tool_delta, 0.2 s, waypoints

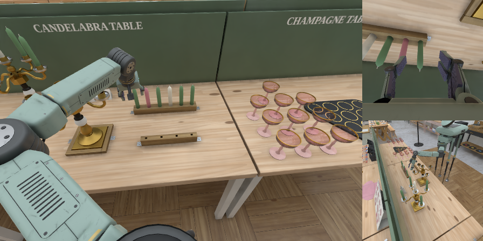R -229 453 639, -14 86 49, -96 0 -27, 76. Base. Camera 1353, 0 70 71, 100 0 0

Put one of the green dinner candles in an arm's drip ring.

R507495539501497501500 B500500500
